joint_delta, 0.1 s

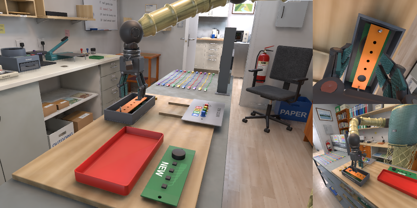R joints 95 12 65 79 101 67 -46, 812 83 109, -1 0 -100, 95 33 -1, 66. Torso joints 744. Camera 235 671 367, 57 -74 -34, -78 -62 3

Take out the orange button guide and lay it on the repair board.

R495484503472501501491500
